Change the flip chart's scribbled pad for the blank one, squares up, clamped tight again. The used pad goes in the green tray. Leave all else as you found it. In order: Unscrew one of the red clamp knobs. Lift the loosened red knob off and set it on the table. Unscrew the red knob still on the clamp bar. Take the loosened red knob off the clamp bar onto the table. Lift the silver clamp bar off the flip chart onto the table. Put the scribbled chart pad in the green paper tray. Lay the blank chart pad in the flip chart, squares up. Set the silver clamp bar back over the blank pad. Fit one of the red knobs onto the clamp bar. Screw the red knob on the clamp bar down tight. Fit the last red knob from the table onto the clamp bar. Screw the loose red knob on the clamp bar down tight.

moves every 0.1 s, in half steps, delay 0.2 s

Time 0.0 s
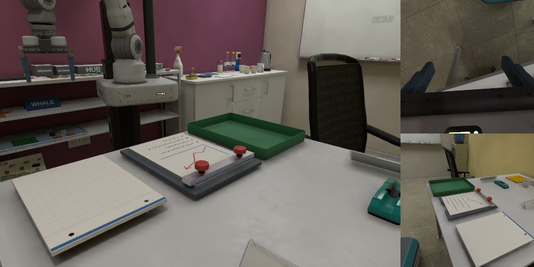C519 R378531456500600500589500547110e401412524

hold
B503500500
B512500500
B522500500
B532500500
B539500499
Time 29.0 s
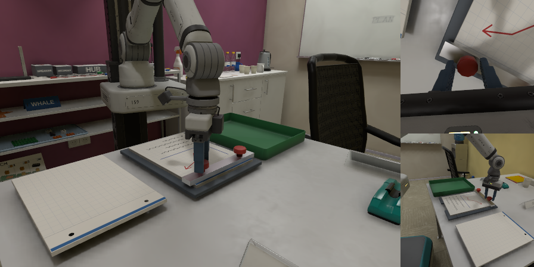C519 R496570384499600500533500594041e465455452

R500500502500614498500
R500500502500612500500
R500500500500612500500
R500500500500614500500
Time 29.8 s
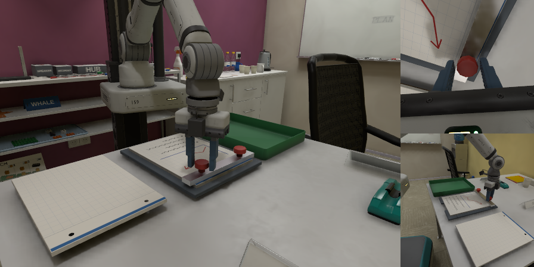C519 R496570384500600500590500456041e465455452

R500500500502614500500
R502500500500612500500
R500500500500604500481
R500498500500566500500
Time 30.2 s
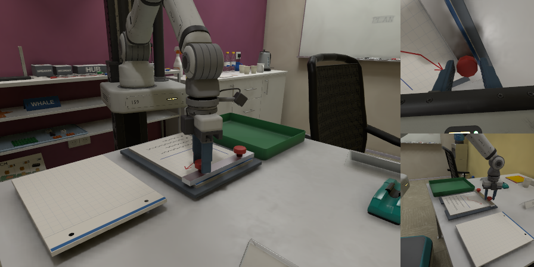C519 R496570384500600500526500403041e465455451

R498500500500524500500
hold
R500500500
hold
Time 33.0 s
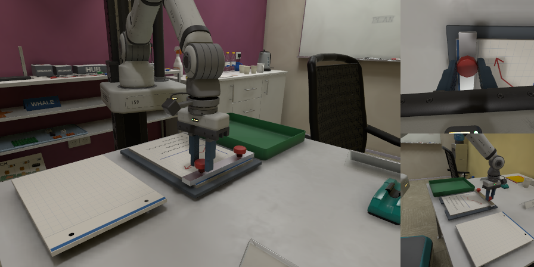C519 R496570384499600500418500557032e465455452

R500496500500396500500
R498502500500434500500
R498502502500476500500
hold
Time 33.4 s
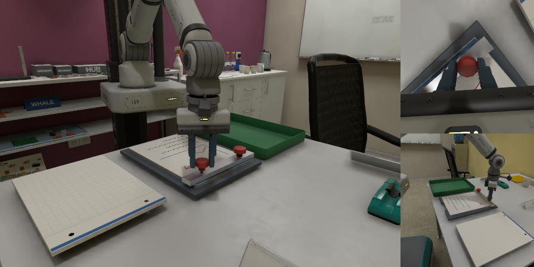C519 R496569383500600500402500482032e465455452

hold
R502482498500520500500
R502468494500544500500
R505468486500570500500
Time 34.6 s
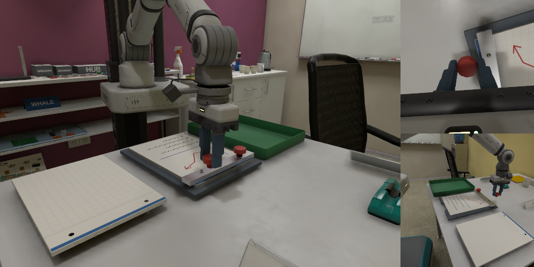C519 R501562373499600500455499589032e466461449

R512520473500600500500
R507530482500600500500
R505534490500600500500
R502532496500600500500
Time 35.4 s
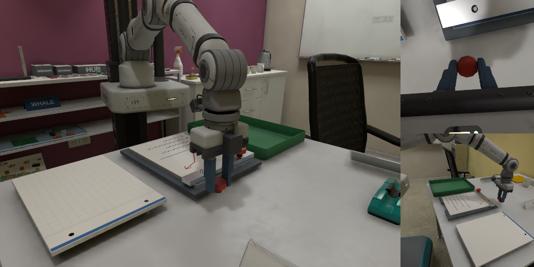C519 R504573365500600501584500554032e469477443

R500524500
R500514500
R500508500
hold
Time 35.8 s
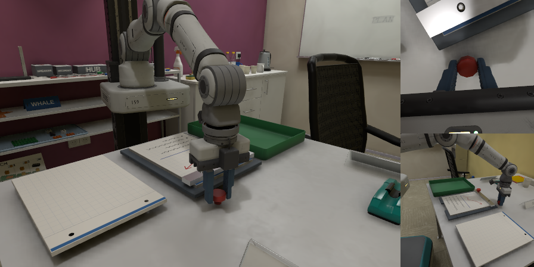C519 R505580365500600501591500542032e469482442

R500500502
hold
hold
R498500500500502500514
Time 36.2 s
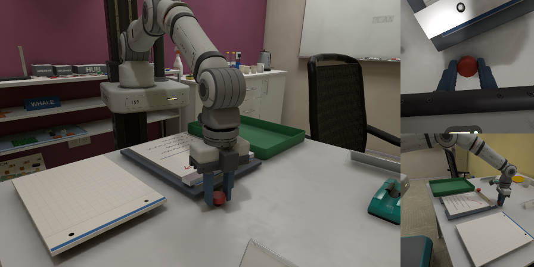C519 R505580366500600501590500543032e469482442

hold
hold
hold
R500494500500506500500
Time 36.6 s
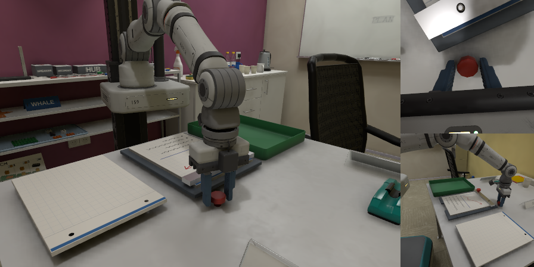C519 R504580365500600501591500542044e469482442

R500474500500542500500
R502452502500580500500
R504430506500600500500
R507420515500604500500
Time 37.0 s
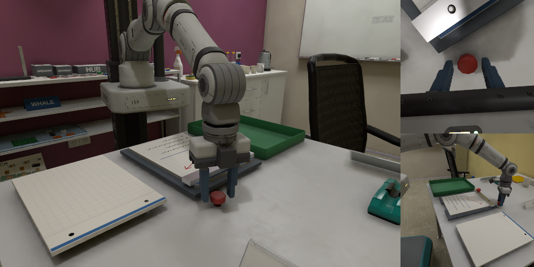C519 R504577365500600501598500521046e469481442

R515430537500602500500
R526448560500602500500
R533470576500604500500
R534488583500604500500
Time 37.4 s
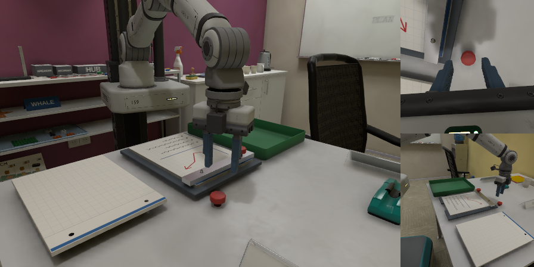C519 R507562371500600500585500448046e469468447

R536498585502602498500
R538500585502604498500
R536500583500604500500
R534500581500602500500
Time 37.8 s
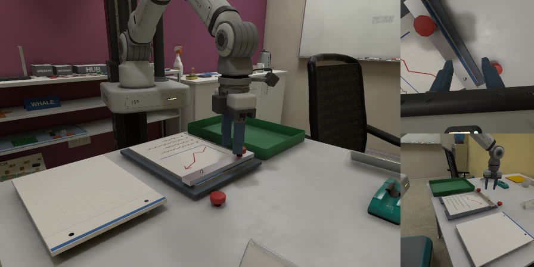C519 R514560389501600500525500403046e472454456

R531500570502604500500
R524500554502598500500
R512500529500560500500
R503498510500522500500
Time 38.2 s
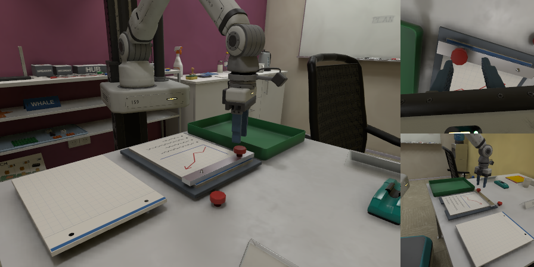C519 R521560405500600500450500413046e476446465

hold
R500500498
R500504498
R498516498
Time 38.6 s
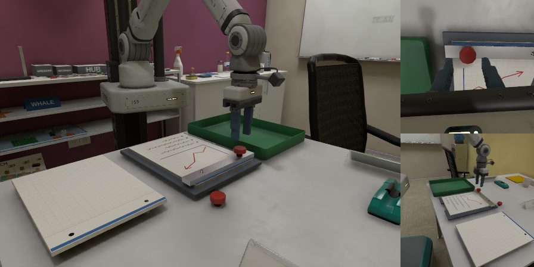C519 R522559408500600500435500424046e477444467

R498532500
R498538500
R500536500
R500530500
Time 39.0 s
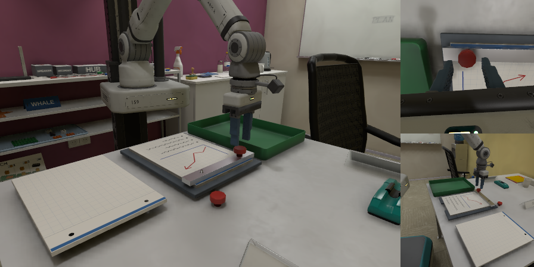C519 R522564408500600500436500424046e477446466

R500522500
R500514500
R500508500
R500504500
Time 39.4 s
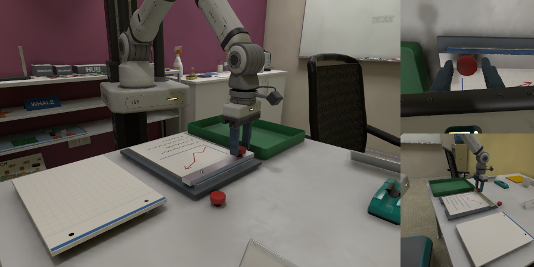C519 R522570407500600500436500424046e479450464

hold
R500498500500500500476
hold
hold
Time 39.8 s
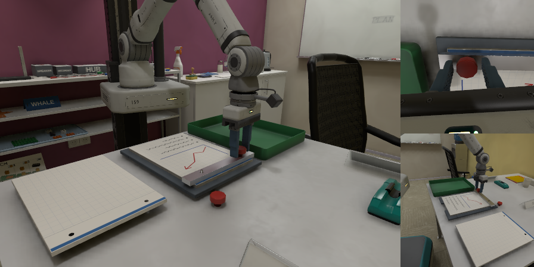C519 R522571407500600500436500424046e479451463

hold
R498500500
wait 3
R498500500500450500500
R498500500500400500500
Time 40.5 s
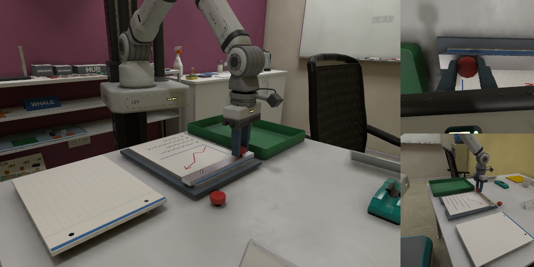C519 R522571407500600500436500424032e479451464

R498500500500380500500
R498498500500378500500
R498498500500378500500
R498498498500380500500
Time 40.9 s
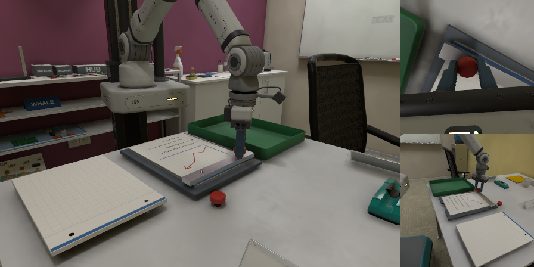C519 R522571408500600500488500401032e479451464

R498498498500380500500
R498498498500378500500
R498498498500378500500
R498498498498378500500
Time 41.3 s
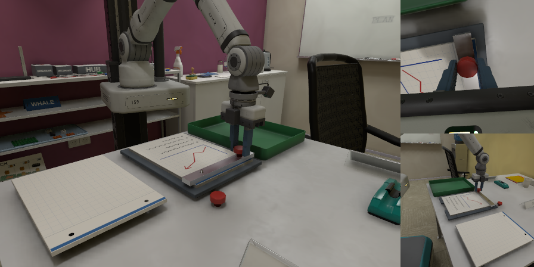C519 R522571408500600500570500429032e479451463

R498498496498378500500
R500498496498380500500
R500498496498380500500
R500498496498378500500
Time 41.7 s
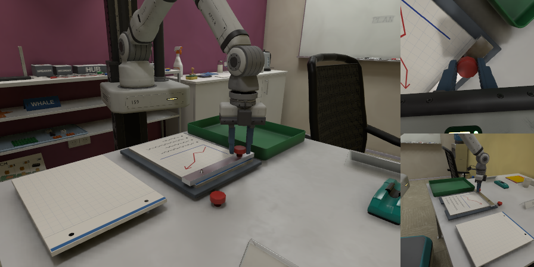C519 R521571408500600501599500511032e479451463

R500496496498378500500
R502496498498378500500
R502496498498378500500
R502496498500380498500
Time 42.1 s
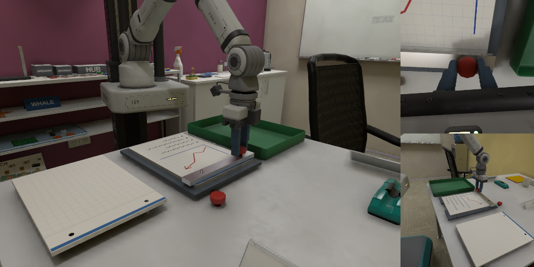C519 R521571408499600501553500585032e479451463

R502496498500380498500
R502496498500380500500
R502496500498380500500
R502496500498378500500
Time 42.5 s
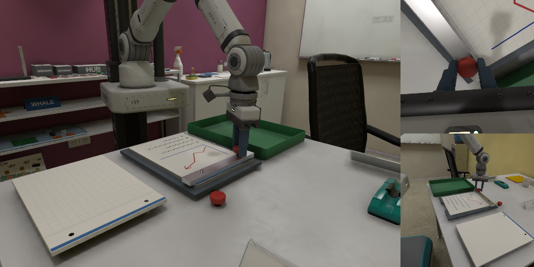C519 R521571408499600500467499594032e479451463

R502496500500378500500
R502496500500380500500
R500494500500380498500
R500494500500388500500
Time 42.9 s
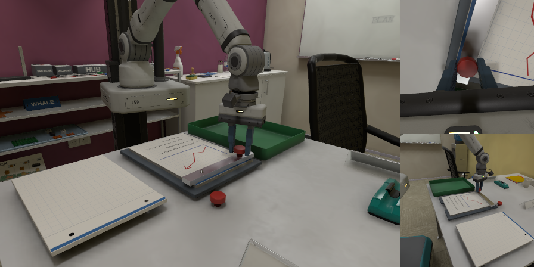C519 R521571407499600500405499532032e479450464

R500494500500430500500
R500494500500474500500
hold
hold
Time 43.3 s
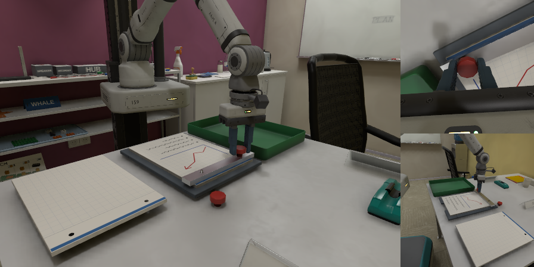C519 R522571407500600500408500460032e479450464

R500496500500500500510
R500496500500500500509
hold
R498498502
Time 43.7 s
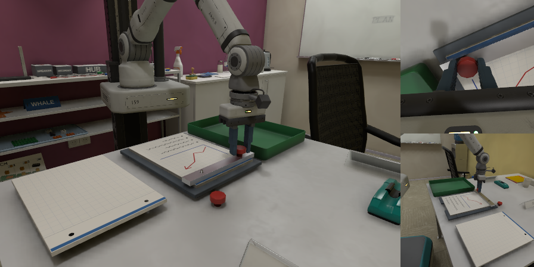C519 R522571407500600500409500458033e479450464

R498500502500508500500
R498500502500550500500
R500502502500596500500
R500502500500616500500
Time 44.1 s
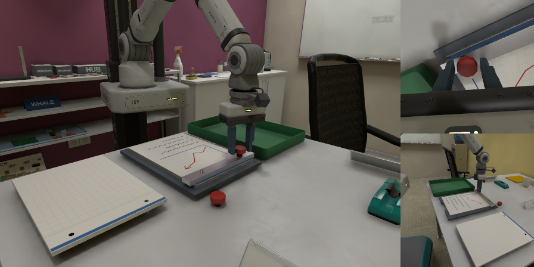C519 R522570407500600500407500464041e479450464

R500500500500620500500
R500500500500620500500
R500500500500620500500
R500500502500620500500
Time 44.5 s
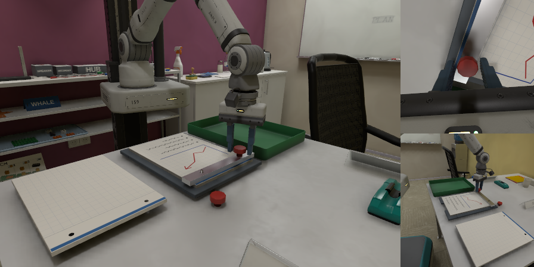C519 R522570407500600500412500547041e479450464

R500500502500620500500
R500500500500620498500
R500500500500620498500
R498500500500620500500
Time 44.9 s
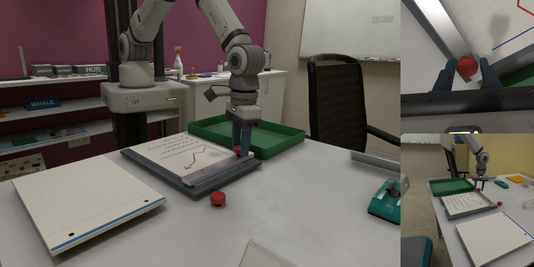C519 R522570408499600500481500598041e479450464

R500500500502620500500
R500500500502620500500
R500500500500620500500
R500498500500620500500
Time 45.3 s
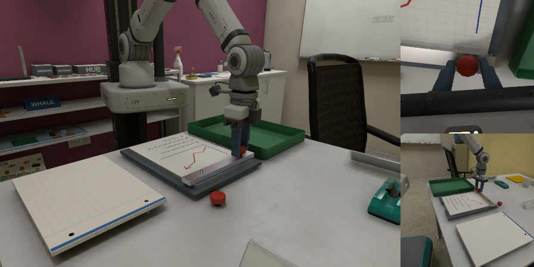C519 R522571407500600500565500576041e479450464

R500498502500620500500
R500500500500620500500
R500500500500620500500
R500500500500620498500
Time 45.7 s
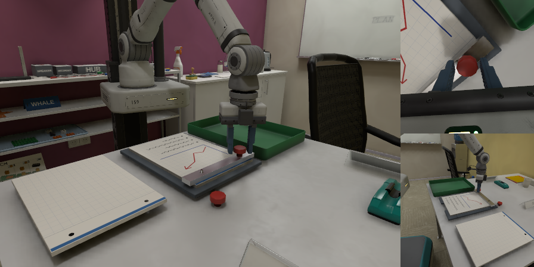C519 R521570408500600500600500496041e479450464

R500500500500620498500
R500500500500620500500
R500500500500612500481
R500500502500572500500
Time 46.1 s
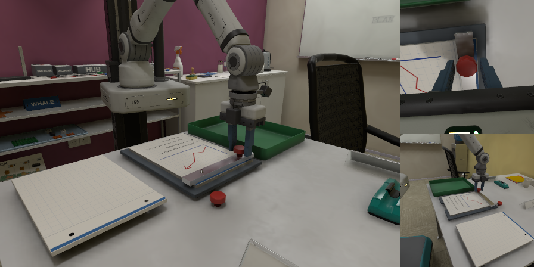C519 R522571407501600500559500419041e479450463

hold
hold
hold
hold
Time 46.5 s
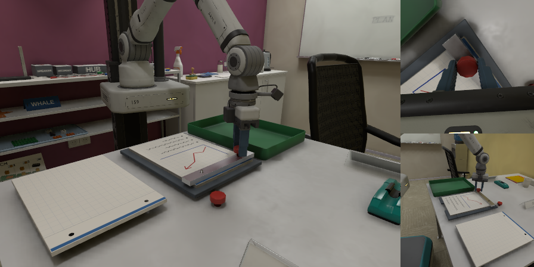C519 R522571408500600500520500402032e479450464

R500500498500492500500
R500500498500450500500
R500498498500406500500
R500498498500384500500
R500498498500378500500
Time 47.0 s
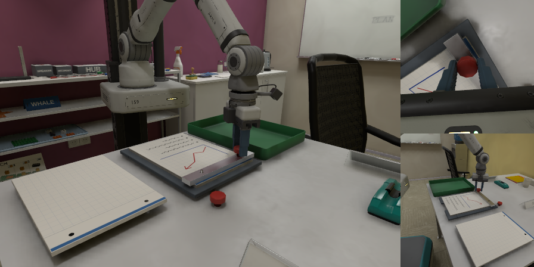C519 R522571408500600500535500406032e479450464

R500498498500378500500
R500498498500378500500
R500498498500378500500
R500498498498378500500
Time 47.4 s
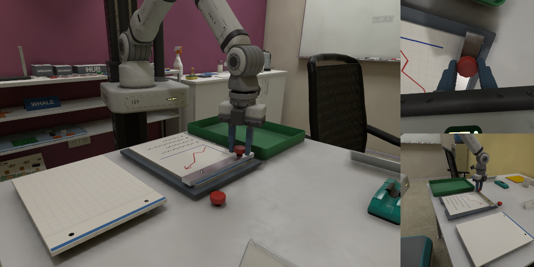C519 R522571408500600501594500467032e479450463

R500498498498378500500
R500496498498378500500
R500496498500380500500
R500496498500380500500
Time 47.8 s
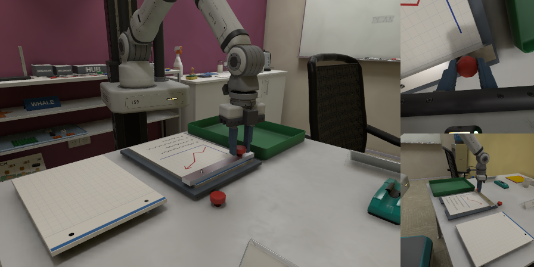C519 R521571408500600501584500554032e479451463

R500496498498380500500
R500496498498380500500
R500496498498378500500
R500496498498378500500
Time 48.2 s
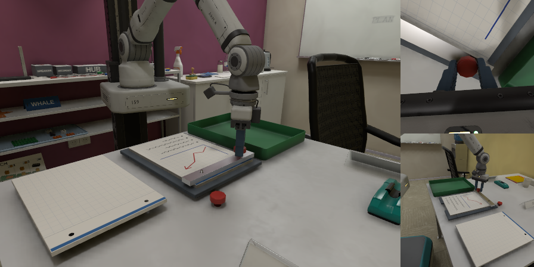C519 R521571408499600501511500599032e479451464

R500496498498380500500
R500496498500380498500
R500494498500380498500
R500494498498380500500
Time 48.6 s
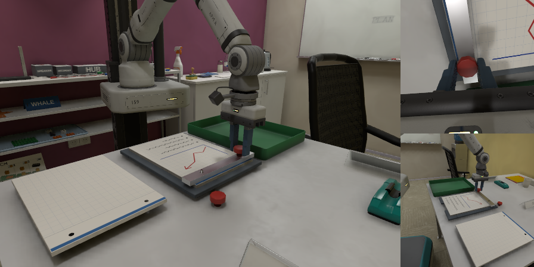C519 R521571408499600500429499570032e479450464

R500494498498380500500
R500494498498388498500
R500494498498428498500
hold
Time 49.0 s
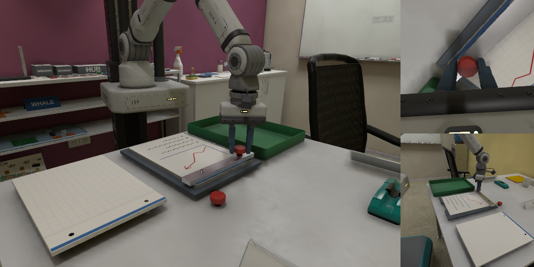C519 R521571408499600500401499488032e479450464

hold
hold
R500494500500500500510
R500494500500500500509
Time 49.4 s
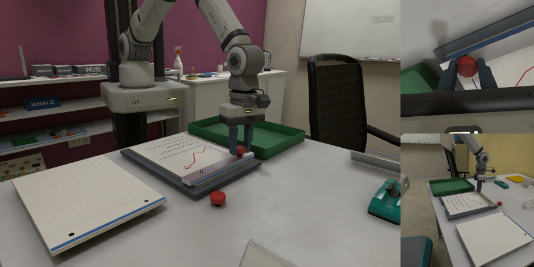C519 R521571408500600500410500457032e479450464

hold
hold
R500502500500528500500
R500502500500576500500
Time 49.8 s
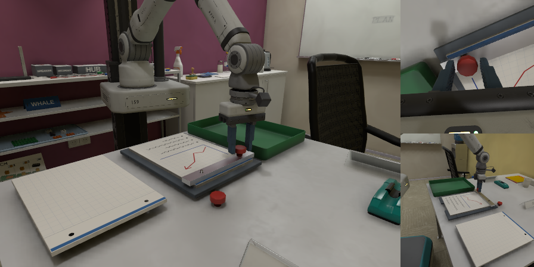C519 R522570407500600500410500457041e479450464

R500500500500608500500
R500500502500618500500
R500500502500620500500
R498500500500620500500
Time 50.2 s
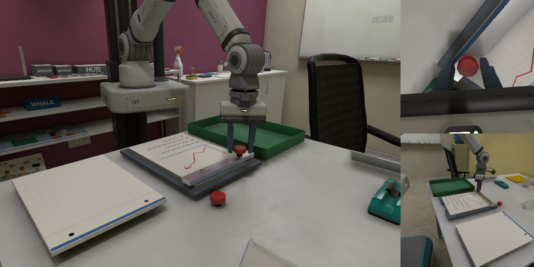C519 R522570407500600500401500514041e479450464

R498500500500620500500
R500500500500620500500
R500500500500620500500
R500500500500620500500
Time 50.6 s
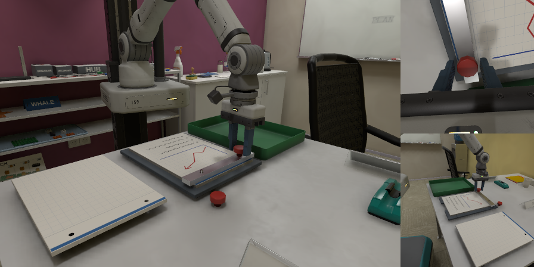C519 R521570407500600500450500586041e479450464

R500500500500622500500
R500500502500622500500
R500500502500620498500
R500500500500620498500
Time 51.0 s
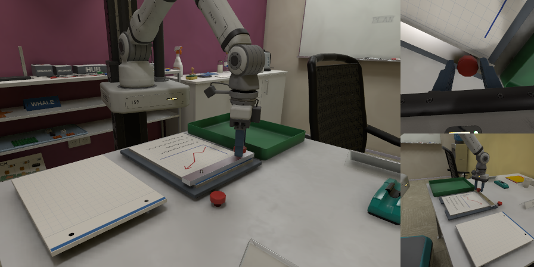C519 R522570407499600500537500593041e479450464

R500500500502620500500
R500500500502620500500
R500500500500620500500
R500498500500620500500
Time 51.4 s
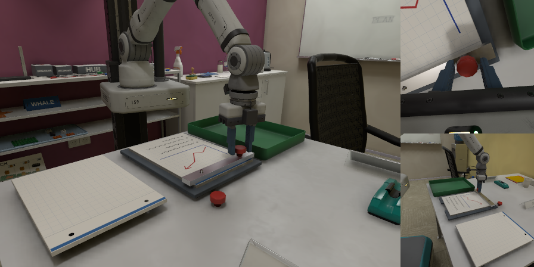C519 R522570408500600501596500529041e479450464

R500500500500620500500
R500500500500620500500
R500500500500620500500
R500500500500620500500
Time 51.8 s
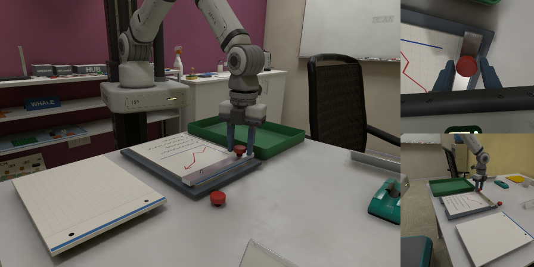C519 R522570407500600500582500443041e479450463

R500500500500594500481
R500500500500546500500
hold
hold
